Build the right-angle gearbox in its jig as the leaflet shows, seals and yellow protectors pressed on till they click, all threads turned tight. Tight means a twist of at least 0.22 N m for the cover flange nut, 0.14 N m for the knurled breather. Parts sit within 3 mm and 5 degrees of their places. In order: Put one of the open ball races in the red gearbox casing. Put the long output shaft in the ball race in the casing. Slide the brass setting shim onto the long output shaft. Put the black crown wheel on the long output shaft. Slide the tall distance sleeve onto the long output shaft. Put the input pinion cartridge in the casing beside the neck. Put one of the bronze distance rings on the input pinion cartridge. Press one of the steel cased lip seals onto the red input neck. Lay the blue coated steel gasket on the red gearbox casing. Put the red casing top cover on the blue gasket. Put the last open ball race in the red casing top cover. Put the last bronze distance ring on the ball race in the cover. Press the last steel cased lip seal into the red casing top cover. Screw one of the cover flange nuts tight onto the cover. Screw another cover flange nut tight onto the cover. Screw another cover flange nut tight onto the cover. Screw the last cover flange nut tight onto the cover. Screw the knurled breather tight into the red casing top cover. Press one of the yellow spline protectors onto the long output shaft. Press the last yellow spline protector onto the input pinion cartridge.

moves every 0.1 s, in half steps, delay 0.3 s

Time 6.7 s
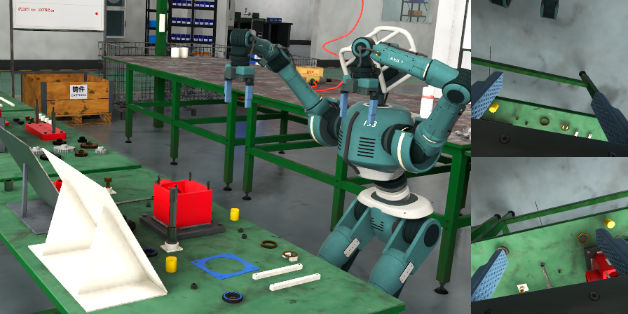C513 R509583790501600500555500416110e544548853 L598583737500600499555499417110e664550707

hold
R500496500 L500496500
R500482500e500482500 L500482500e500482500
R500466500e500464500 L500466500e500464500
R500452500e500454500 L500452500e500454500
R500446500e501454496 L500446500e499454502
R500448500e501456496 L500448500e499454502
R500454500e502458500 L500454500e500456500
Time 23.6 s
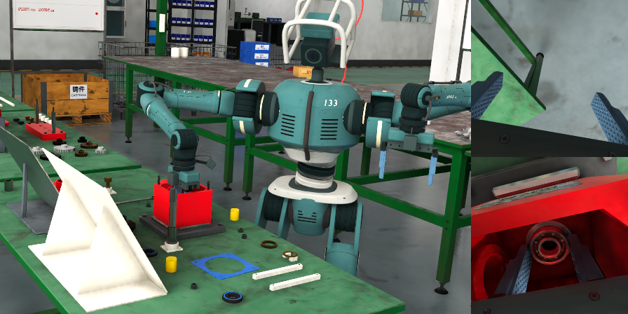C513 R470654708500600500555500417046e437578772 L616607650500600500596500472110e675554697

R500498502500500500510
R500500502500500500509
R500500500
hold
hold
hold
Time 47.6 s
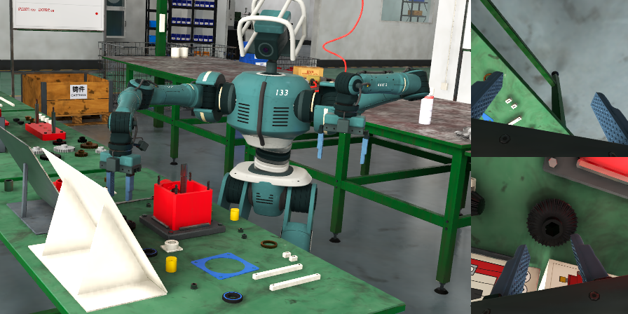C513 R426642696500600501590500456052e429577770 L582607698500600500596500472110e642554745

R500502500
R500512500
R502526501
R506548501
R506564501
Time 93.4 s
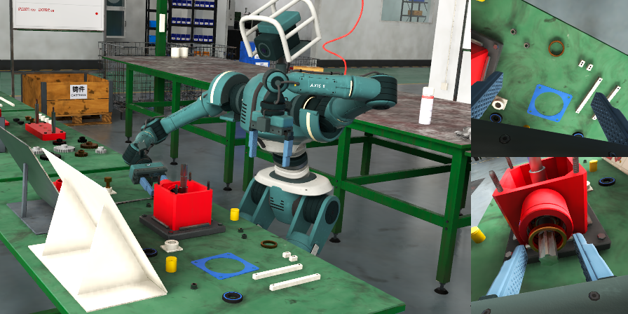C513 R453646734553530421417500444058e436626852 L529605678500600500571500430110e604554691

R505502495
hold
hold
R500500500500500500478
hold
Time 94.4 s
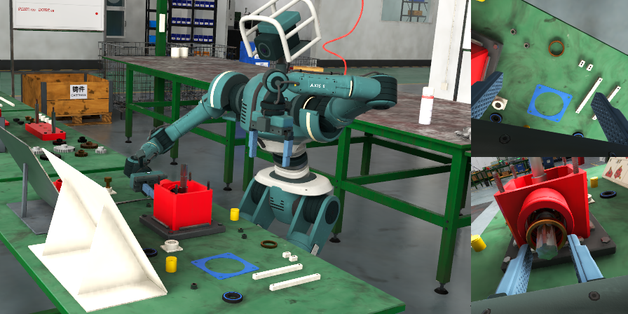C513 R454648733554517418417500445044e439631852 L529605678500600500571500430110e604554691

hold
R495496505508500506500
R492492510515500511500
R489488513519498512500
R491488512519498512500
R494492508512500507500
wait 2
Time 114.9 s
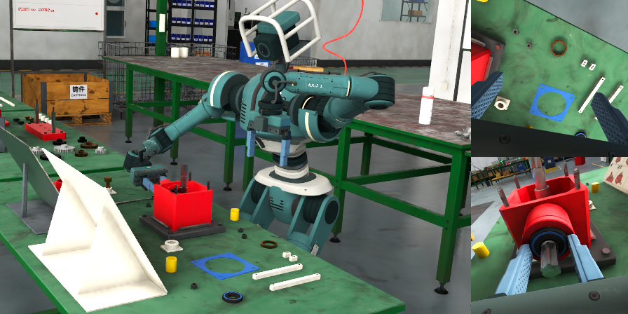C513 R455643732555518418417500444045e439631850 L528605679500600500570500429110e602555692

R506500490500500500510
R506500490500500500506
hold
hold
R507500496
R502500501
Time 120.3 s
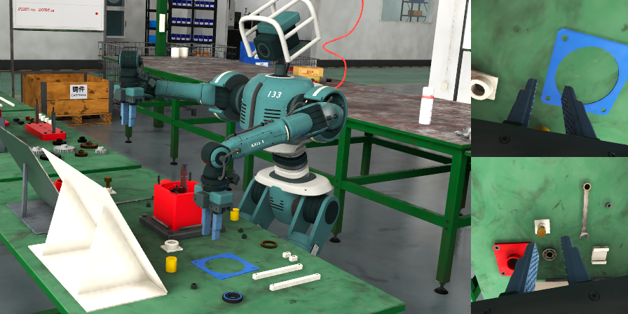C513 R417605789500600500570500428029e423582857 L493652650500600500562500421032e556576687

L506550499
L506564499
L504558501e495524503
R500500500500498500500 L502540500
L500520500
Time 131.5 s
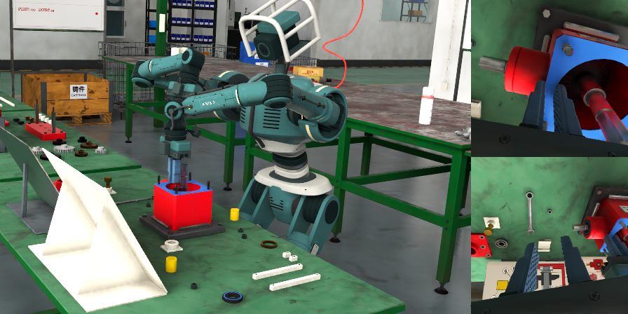C513 R458599776479594473579500438029e423568846 L462635720500600499555500416013e533559703

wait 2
R486506501501504498540 L500484500
R468512505501508496540 L500468500e505480505
R443522509501514494540 L500456502e508472506
R419530513502518491532 L504454507
R399540515504524489500 L519460520500498500500
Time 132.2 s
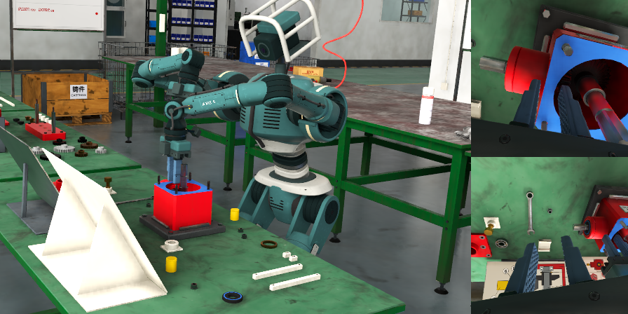C513 R457600776480594474578499437039e423570848 L462633720500600499555500416024e534557704

R390544520505526486500 L537470537500496500500
R386546520503526487500 L563472557500494500500
R385546519504528489500 L583472567500494500500e550452495
R385548519506528490500 L593472548500494500500e563454489
R385548519506528490500 L593472513501494498500e574466481
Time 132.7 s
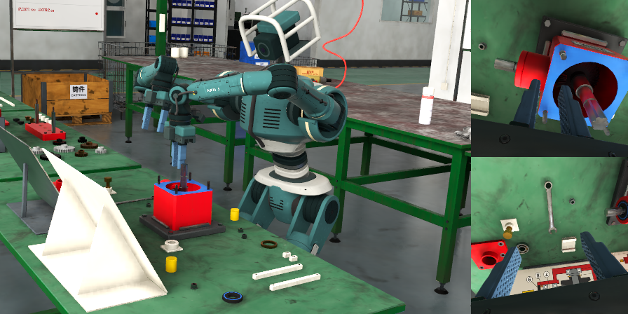C513 R436608779484597479565495425076e424577859 L466623724499600499556500417024e537551704

R387548518506528490500 L584472466501494498500e585484468
R387548518506528492500 L573474427501494498500e594498462
R387550516506528492500 L563476399502492500500e596510463
R387550516506528492500 L556478386502492500500e593518468
R389554516508528492500 L555478383502494500500e588522473
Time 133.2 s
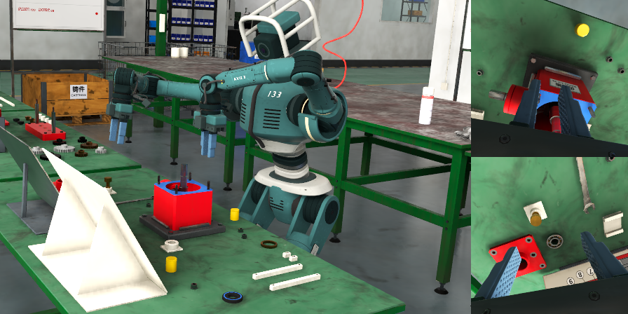C513 R403622784491599488541493409076e424583862 L490615729499600499561500421024e560542698

R393554517509528494500 L559480382501494498500e583524479
R403554514507526494500 L568482386500492498500e583526485
R418552511505522497500 L576482394500492500500e584526491
R444542507506516499500 L581484407500494500500e581528495
R471528501504510499500 L578486422500494498500e572526500
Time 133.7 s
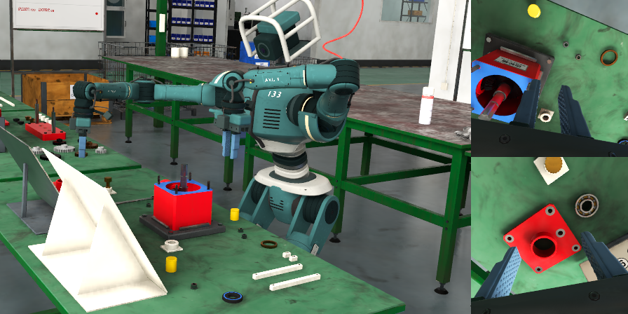C513 R374636789498600497517497401076e422586847 L506609699499600501566501425024e584548691

R489514498 L562490447e552520502
L540494468498498499500
L519498485498498500500
L507500494
hold
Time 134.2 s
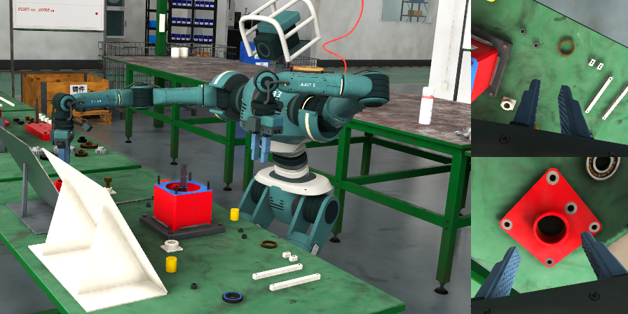C513 R364644790501600500506500400076e422588837 L525606680500600501570501428024e601554691

hold
R500514498
R501532498
R503558497
R503572497
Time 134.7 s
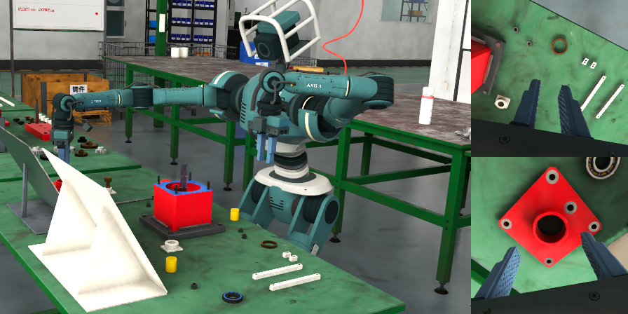C513 R364645790500600500506500400076e422588837 L527605678499600500570500429024e602554691

R504564499
R502544500
R500522500
R500508500
hold
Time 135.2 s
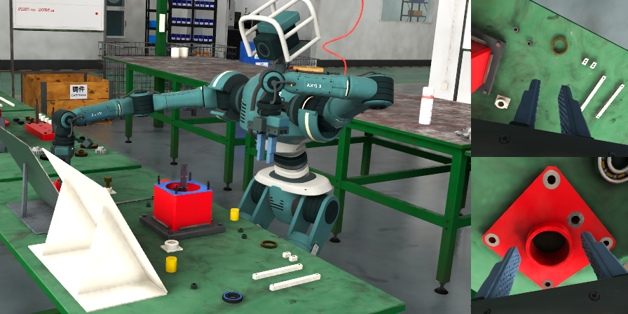C513 R365660790501600500506500400076e423595835 L527606678499600500571500429024e602554691

hold
R500500500500500502460
R500500500500500502460
R498500500500500500460
R498500500500500500460
R500500500500500500490
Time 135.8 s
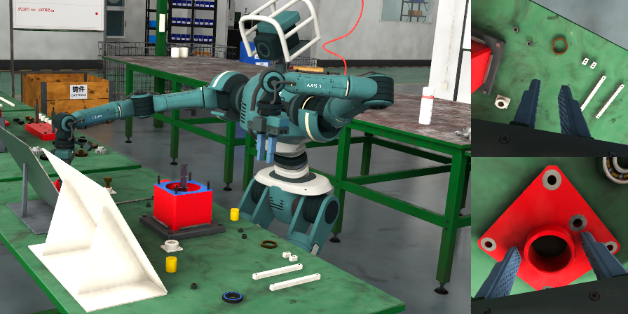C513 R365661789500600500506500400067e423595836 L527606678499600500571500429024e602554691

R500500500500500500490
R500498500500500500490 L500496498500504500500
R500486498 L498484490498518509500
R503468495 L495468479494536520500
R519438483 L491444463487558534500
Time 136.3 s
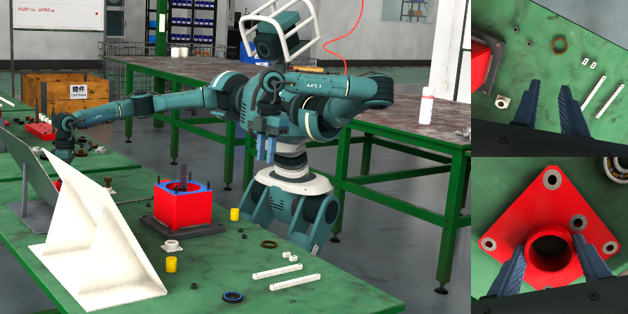C513 R365661790500600500506500400057e423595836 L527605678499600500570500429024e602554691

R538412469498500500500 L492430455483574541500e541516509
R562398451 L495436460480568536500
R578404439 L495454470481550525500
R588416430 L498476484489526515500
R592428429
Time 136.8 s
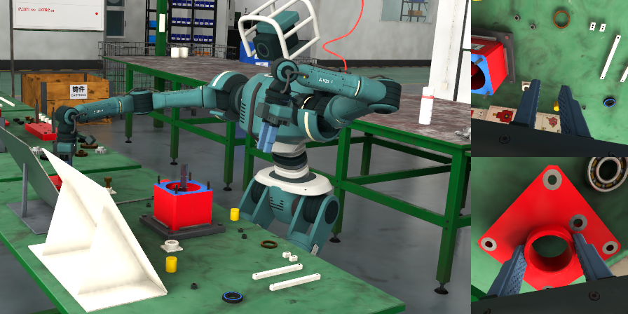C513 R370650786500600501506501400057e422590840 L525593670475597497531505405024e610558693

R598432428
R598434428e499476471 L500500502
R600438427e502476463
R601440429498500499500e504476456
R605442430e506474447
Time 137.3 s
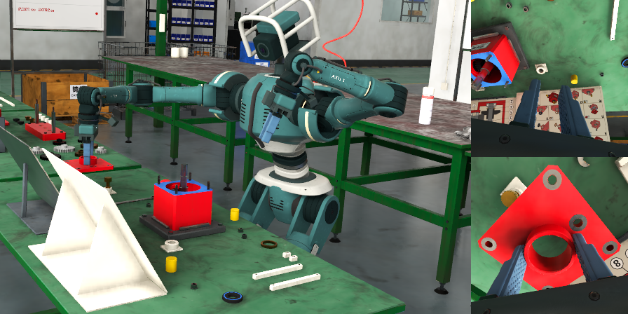C513 R393632769500600501506501400057e422584836 L524589667466594495514500401024e611560693

R605444432e510476444
R605446432e514480435
R605448432500500500500e519478432
R605452432e525474424
R605454430e532458427
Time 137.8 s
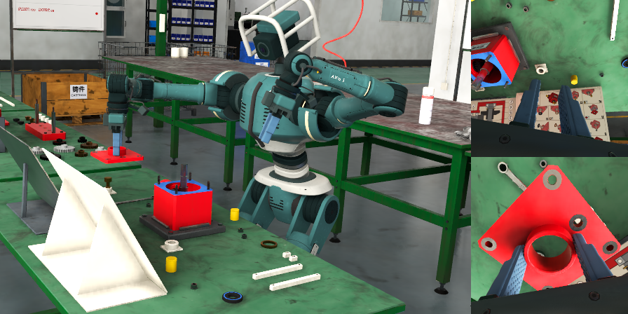C513 R417620753500600500506500400057e423580826 L524589667466594495514500401024e611559693

R602458427e540452425
R599462424e549460419
R596466418e560472412
R591470413e570478412
R578478412e577484416
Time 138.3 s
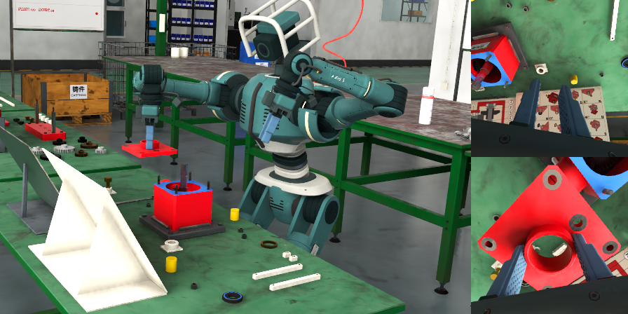C513 R448609733500600501506501400057e434570802 L524589667466594495515500401024e611559693

R563486420e579486424
R542496441e562494447
R522500464e538498471
R507500486e516502488
Re504498499
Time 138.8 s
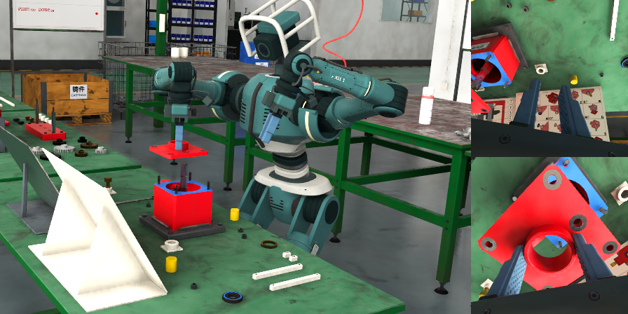C513 R469605711501600501506501400057e453567781 L524589667466594495515500401024e611559693

hold
L502498501
hold
R500490500
hold
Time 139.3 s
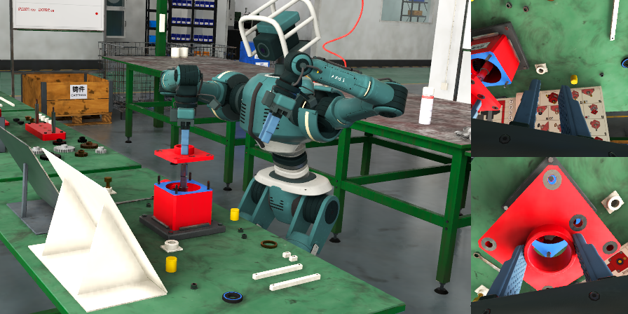C513 R471607708500600500506500400057e455567780 L524589667466594495515500401024e611560693

L503498503
hold
L500498502
hold
hold
R500502502
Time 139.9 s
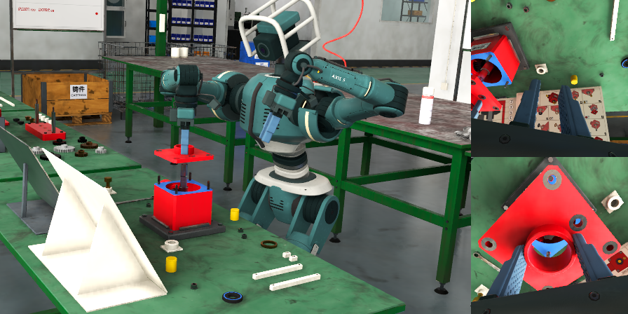C513 R471607708500600501506500400057e455567780 L524589668466594495514500401024e612560693

R502518501500500502500
R502542501
R502556501500500502500
R503556503
R500544502
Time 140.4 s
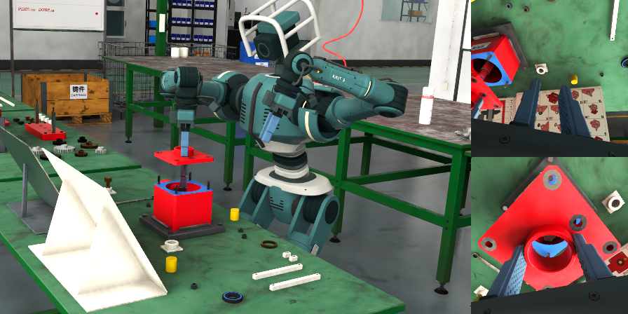C513 R471610708499600501506501400057e454570780 L524589667466594495515500401024e611560693

R500528502
R500516502
hold
hold
hold
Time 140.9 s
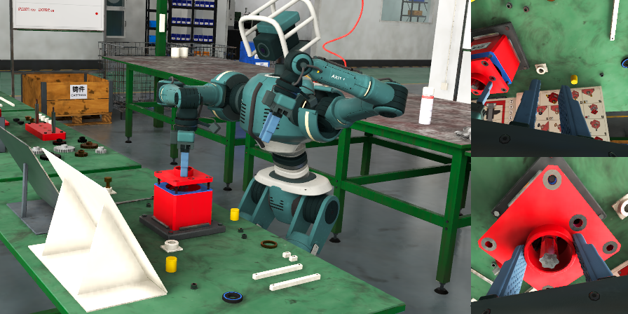C513 R471624708499600501506501400057e452576780 L524589667466594495515500401024e611560693

hold
hold
hold
R503490503
hold
R500490502
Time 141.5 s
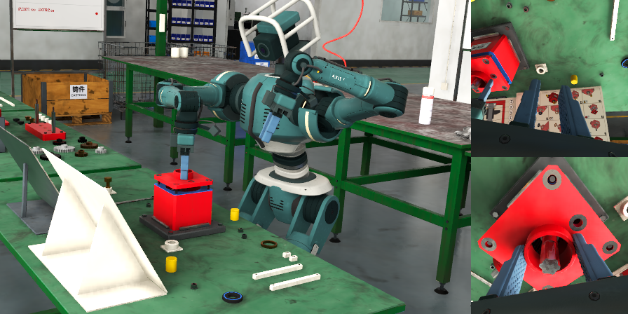C513 R471625708499600501506501400057e452576780 L524589667466594495515500401024e611560693

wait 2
R500500502
R500508502
R500512502
R500510502
hold
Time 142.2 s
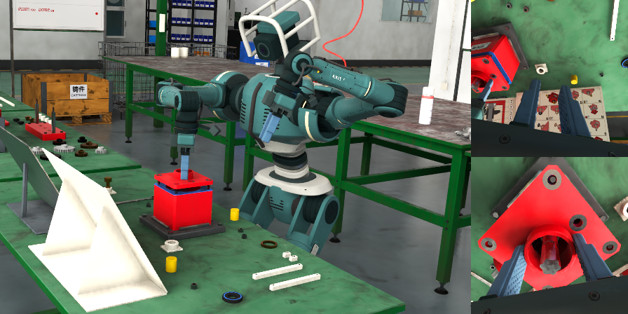C513 R471626708499600501506501400057e452577780 L524589667466594495515500401024e611560693

hold
R500492502
hold
R500500502500500500511
hold
hold
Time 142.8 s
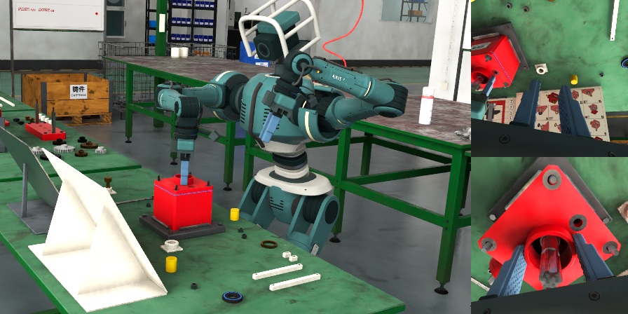C513 R471629708499600501506501400057e452579780 L524589667466594495515500401024e611560693

hold
hold
hold
hold
hold
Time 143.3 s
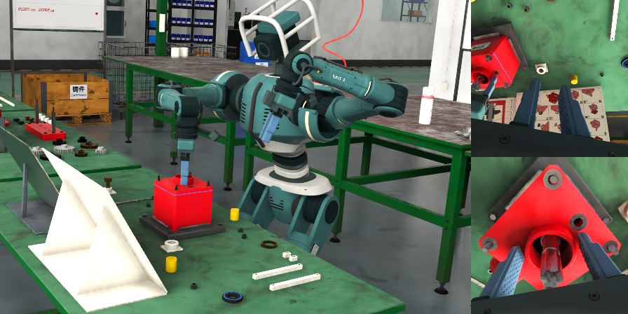C513 R471629708499600501506501400068e452579780 L524589668466594495514500401024e611560693

hold
R500502498
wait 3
R500486500
R500470500
R500446500
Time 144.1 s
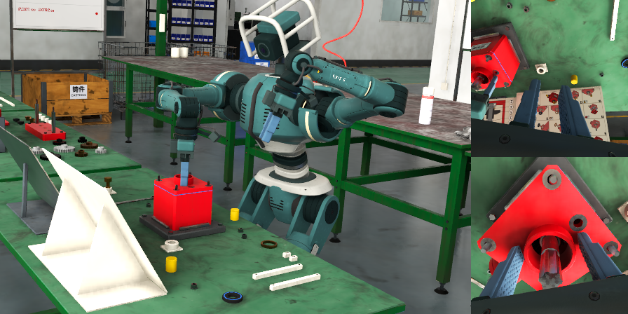C513 R471630708499600501506501400068e452579780 L524589668466594495515500401024e611560693

R500430500
R499430502
R493446506
R472468519
R447488537
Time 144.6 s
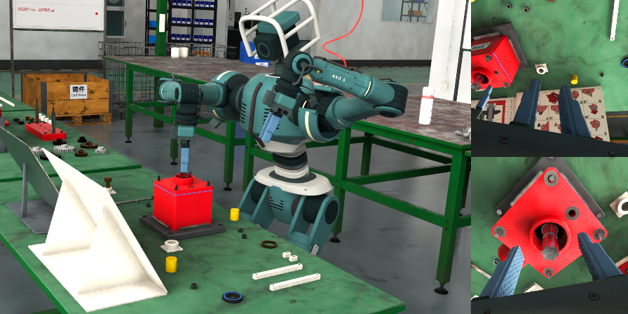C513 R471616708499600501506501400068e453572780 L524588668466594495515500401024e611560693

R424504555
R410516564
R403526568
R401530570
R401532570
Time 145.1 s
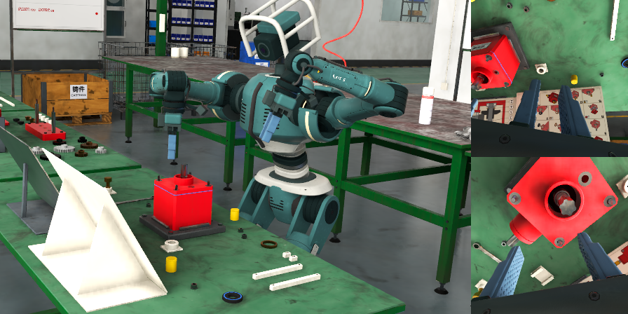C513 R458612717499600500506500400068e445570787 L524589668466594495514500401024e611560693

R401536570
R403538570
R405538569
R403540570
R405542567
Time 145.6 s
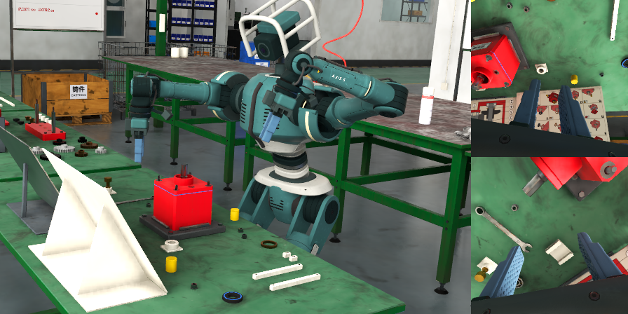C513 R430622736499600500506500400068e428577811 L524589668466594495514500401024e612560693

R405546567500500500500
R405546567
R407548567
R408550564
R419552558
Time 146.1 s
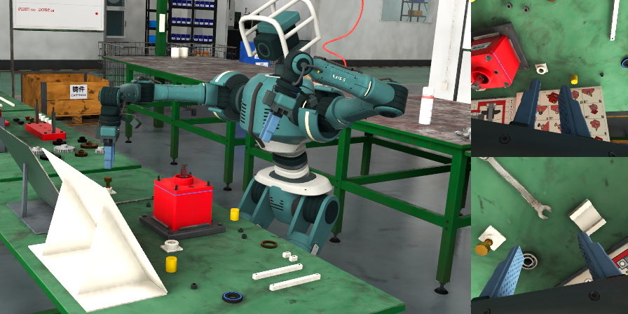C513 R407632752500600500506500400068e424581824 L524589668466594495514500401024e612560693

R433550548
R454540533
R475528518
R491514506
hold
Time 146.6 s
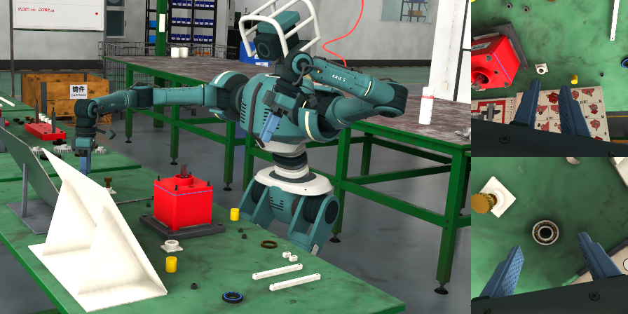C513 R385646768500600500506500400068e422588833 L524588668466594495515500401024e612560693

R500500500
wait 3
R502512500500498500494
R502526500
R504548499
R504560499
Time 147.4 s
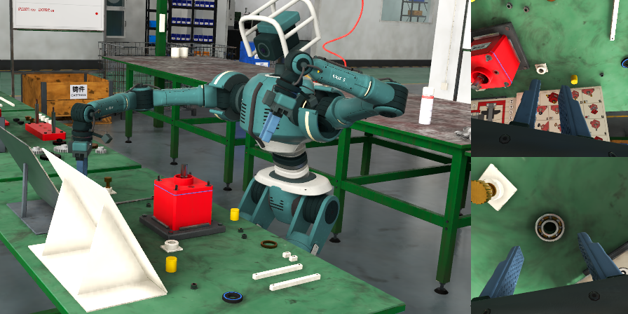C513 R384648768500600500506500400067e423589833 L524588668466594495515500401024e611560693

R504556499
R502538500
R500518500
R500506500
hold
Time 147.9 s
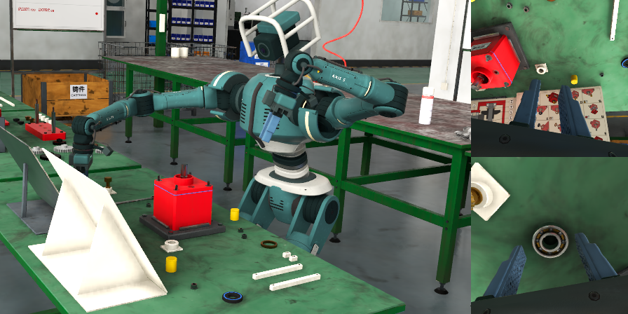C513 R385661768500600500507500400062e423594832 L524588668466594495515500401024e611560693

hold
R500500500500500500460
R500500500500500500460
R500500500500500500460
R500500500500500500460
R500500500500500500490
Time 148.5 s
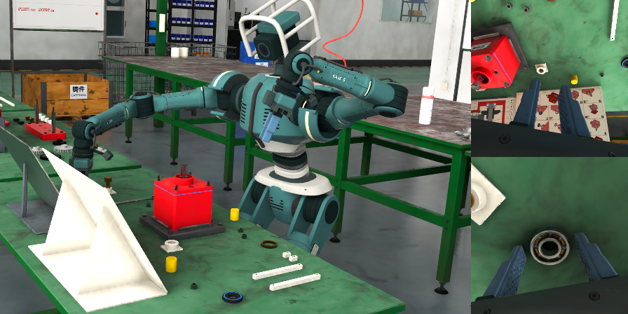C513 R385662768500600500507500400056e423595831 L524588668466594495515500401024e611560693

R500500500500500500490
R500498500500500500490
R500488500
R503472497500498500500
R522452487500492500500
R542440476500486500500e495466503
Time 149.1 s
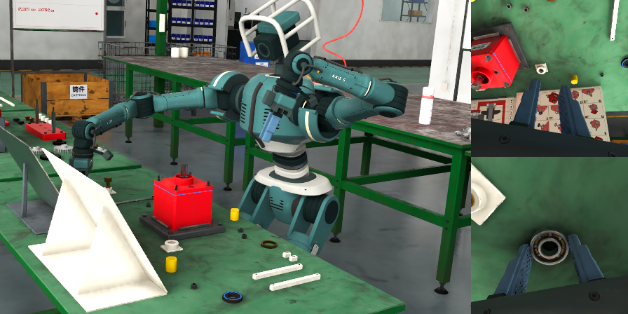C513 R385661768500600500507500400046e423595832 L524589668466594495515500401024e611560693

R565430462500480498500
R581428452500478498500
R592428446500476498500
R596432443502476500500
R596436443502474500500
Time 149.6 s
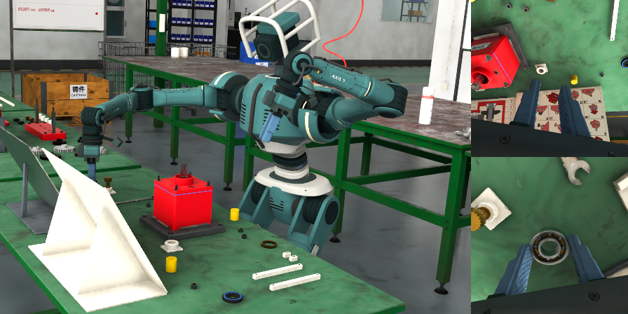C513 R397646761500600500520500402046e422587832 L524588668466594495515500401024e611560693

R596436443500474500500
R597438442500476498500
R597440442500476498500
R597442442500476500500
R597440442500474500500
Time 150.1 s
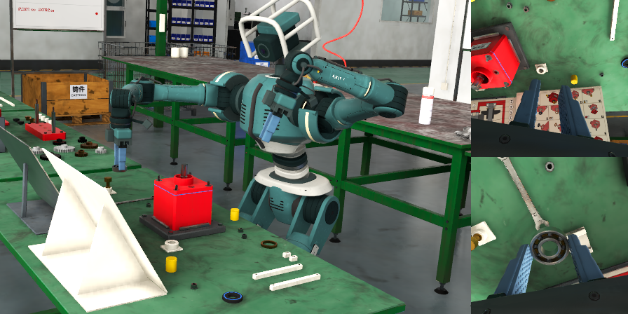C513 R423629747500600500542500409046e425580821 L524588668466594495515500401024e611560693

R597442442500476500500
R597444440500476498500
R590448446500478498500
R579454453500480500500
R558466466500484500500
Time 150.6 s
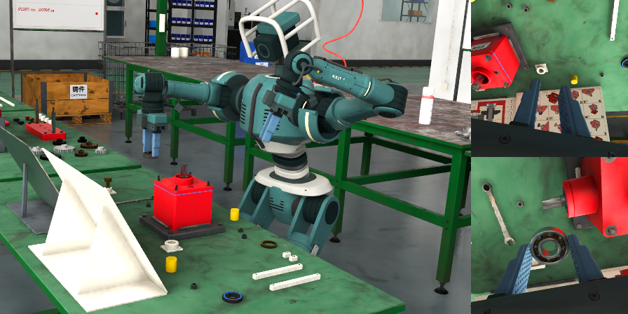C513 R449614732500600500561500421046e433572804 L524588668466594495515500401024e611560693

R538478477498490500500
R518490490
hold
hold
hold
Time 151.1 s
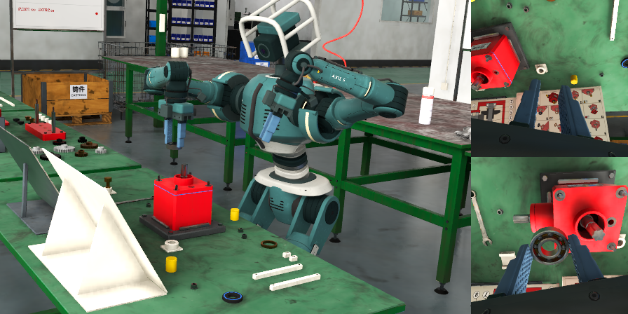C513 R463606724500600500570500429046e440568794 L524589668466594495515500401024e611560693

B500501499
B501506496
B501512492
B502519488
B502524484
B503529481
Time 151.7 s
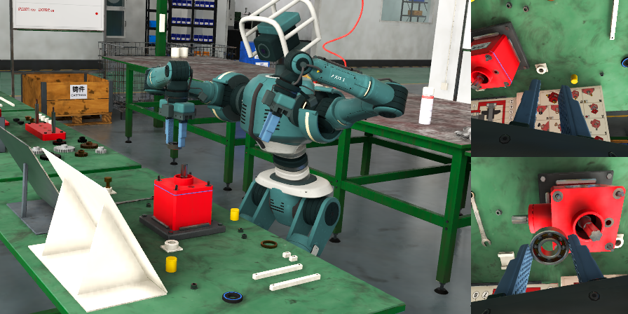C513 R463606723500600500569500428046e441568793 L524588666466594495513500401024e611560691

R500500498 B504532478
B504534476
B504536475
B504536476
B504534477
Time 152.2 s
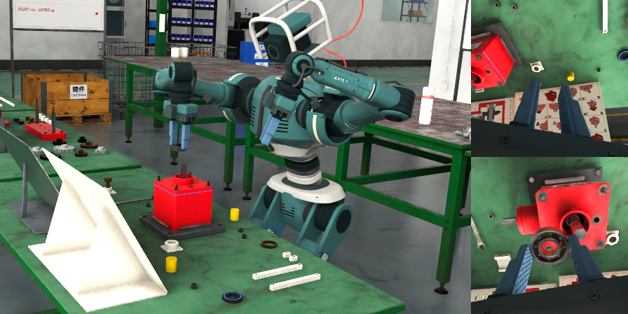C513 R466606717500600500564500423046e450568789 L523589656466594498506500400024e612560674

B503532478
B503528481
B503524484
B502518487
B501513491
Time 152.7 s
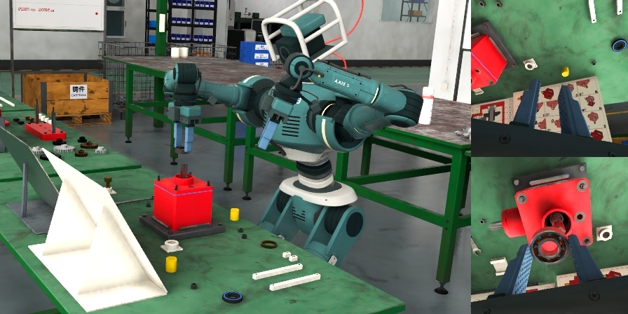C513 R470606710500600500557500418046e459568783 L521589645466594501498500400024e611560656

hold
hold
hold
hold
hold
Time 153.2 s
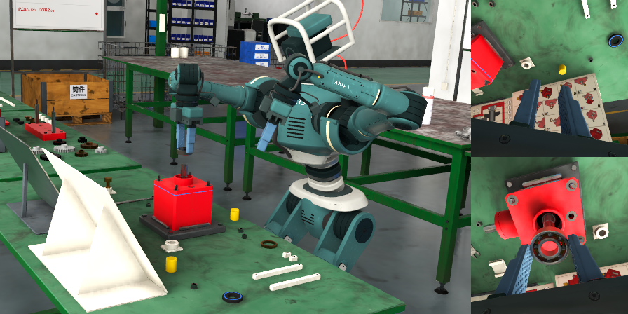C513 R471606708500600500555500416046e462568781 L521589641466594502495500400024e611560649

R502512500
R502526501500500502500
R500538502
R500540500
R500534500
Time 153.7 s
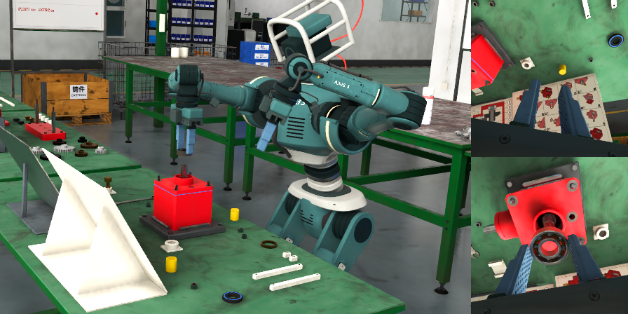C513 R471607708500600500555500416046e462568781 L521588641466594502495500400024e611560650

R500524500
R500512500
hold
hold
hold
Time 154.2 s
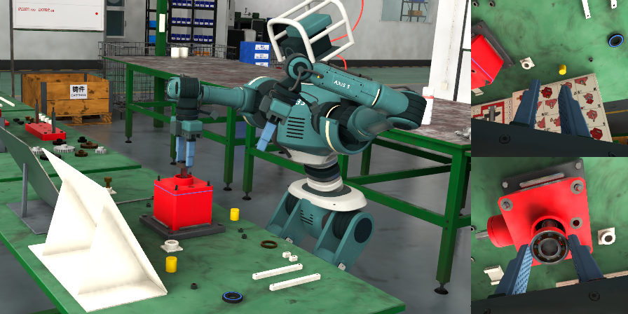C513 R471616708499600500555501416046e461573782 L521588641466594502495500400024e611560650

R502510500
R502522500
R500532500
R500534500
R500530500
R500522500
